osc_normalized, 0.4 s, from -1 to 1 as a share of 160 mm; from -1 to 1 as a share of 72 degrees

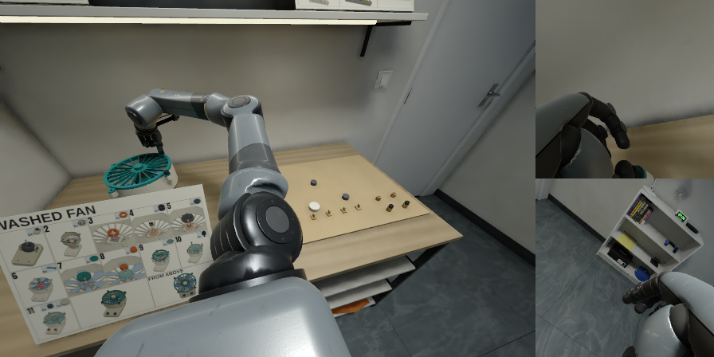R 437 -272 264, -1 0 -100, 100 1 -1, 96, tips 17 -13 122, 29 106 123, 6 107 125, -18 107 121. L -207 804 181, -3 5 -100, 53 -84 -6, 5, tips 19 -32 104, 25 -63 109, 6 -44 74, -13 -40 66. Base. Head 76 40. Camera 73 77 552, 18 75 -63, 97 -24 0

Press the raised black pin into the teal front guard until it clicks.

[0.000, 0.000, 0.000, 0.000, 0.000, 0.000, -1.00, 0.000, 0.000, 0.000, 0.000, 0.000, 0.000, 0.000, 0.000, 0.000, 0.000, 0.000, 0.000, 0.025, -0.009, 0.153, 0.000, 0.000, 0.000, 0.66, -0.007, 0.039, 0.014, 0.000, -0.012, 0.000, 0.000, 0.002, 0.006, 0.001, 0.000, 0.008, -0.001, 0.000, 0.001, 0.000, 0.000]
